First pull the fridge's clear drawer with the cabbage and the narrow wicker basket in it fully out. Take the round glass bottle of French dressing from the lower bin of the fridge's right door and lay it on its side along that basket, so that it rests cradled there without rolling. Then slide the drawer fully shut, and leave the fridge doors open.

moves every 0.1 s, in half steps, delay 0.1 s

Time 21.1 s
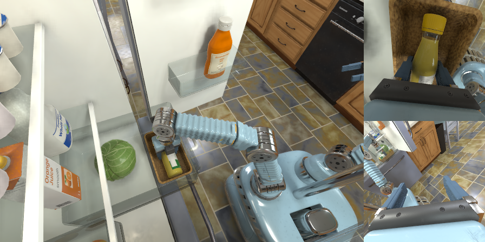C557 R704649420409541510522525594094e741633336 L487676326498600497593503537057e566633316

hold
hold
L502498499500500500513
hold
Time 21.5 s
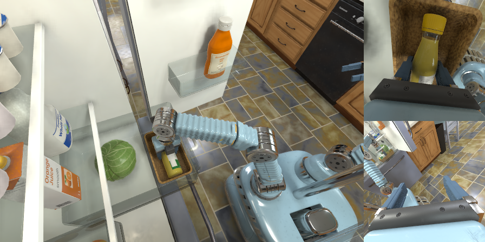C557 R704649420409541510522525594094e741633336 L487676326498600497593504537057e566633316

L501498498
hold
L501494498
L502476499
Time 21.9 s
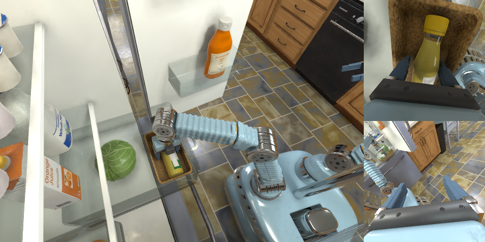C557 R704649420409541510522525594094e741633336 L487676326498600497593503537070e566633316

L501454498
L497434490502500506500
L493424481501500512500
L493432473501502518500
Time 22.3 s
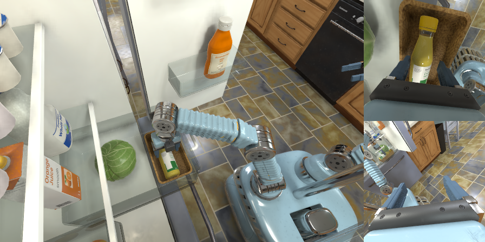C557 R704649420409541510522525594094e741633336 L487666325495600497593506537070e565634318

L500448467500502523500
L502464467500502523480e517494367
L503462470500504523500e498514356
L510448475498502525500
